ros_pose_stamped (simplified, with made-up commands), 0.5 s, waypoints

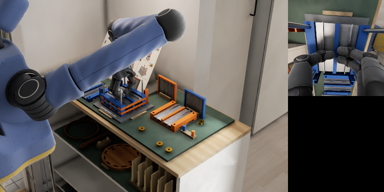R 619 -62 84, 0 0 -100, -100 0 0, 5, tips 0 -15 159, 15 12 160, -15 12 161. Camera -580 -1558 1247, 57 64 -52, 75 -67 0
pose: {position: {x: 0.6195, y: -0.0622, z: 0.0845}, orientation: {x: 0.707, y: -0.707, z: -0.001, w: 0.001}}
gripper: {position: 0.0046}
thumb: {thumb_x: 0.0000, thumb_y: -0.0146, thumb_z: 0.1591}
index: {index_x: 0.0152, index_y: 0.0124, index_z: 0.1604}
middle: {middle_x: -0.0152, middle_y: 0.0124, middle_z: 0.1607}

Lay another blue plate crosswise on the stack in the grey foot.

pose: {position: {x: 0.6203, y: -0.0630, z: 0.0965}, orientation: {x: 0.704, y: -0.710, z: 0.003, w: 0.001}}
gripper: {position: 0.0116}
thumb: {thumb_x: 0.0000, thumb_y: -0.0189, thumb_z: 0.1590}
index: {index_x: 0.0152, index_y: 0.0164, index_z: 0.1602}
middle: {middle_x: -0.0152, middle_y: 0.0165, middle_z: 0.1605}
